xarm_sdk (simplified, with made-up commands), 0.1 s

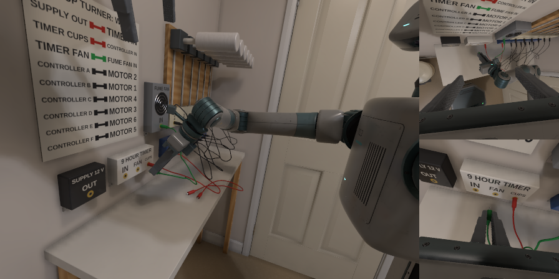R 675 16 131, 60 5 -80, 8 -100 0, 11. L 593 164 514, 18 -49 -85, 0 -87 50, 128. Base. Camera 336 510 403, 31 -92 -25, -93 -34 10
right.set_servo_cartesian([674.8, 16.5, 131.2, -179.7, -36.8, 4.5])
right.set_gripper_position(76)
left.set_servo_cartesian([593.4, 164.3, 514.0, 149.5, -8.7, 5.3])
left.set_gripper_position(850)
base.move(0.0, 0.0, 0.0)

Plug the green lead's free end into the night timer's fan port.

right.set_servo_cartesian([699.8, 11.4, 120.0, -180.3, -37.1, 1.9])
right.set_gripper_position(3)
left.set_servo_cartesian([593.6, 164.3, 513.8, 149.5, -8.7, 5.3])
base.move(-0.1, 0.0, 0.0)
